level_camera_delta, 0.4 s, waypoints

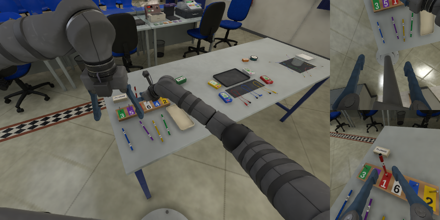R -149 524 582, -62 65 44, 58 1 81, 44. L -148 335 290, 0 100 0, 100 0 6, 124. Camera 626, 0 73 68, 100 0 0

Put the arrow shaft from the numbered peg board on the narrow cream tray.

R492508507501500499459 L500500500500500500500
